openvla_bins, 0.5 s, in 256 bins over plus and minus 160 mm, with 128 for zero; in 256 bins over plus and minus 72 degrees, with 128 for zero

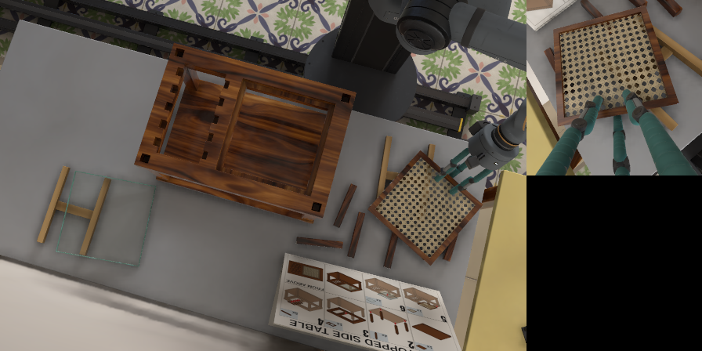R 499 14 1332, -33 49 80, -93 -30 -20, 44. Base. Camera 1350, 0 -15 -99

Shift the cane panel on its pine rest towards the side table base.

128 128 128 128 128 128 0 128 128 128
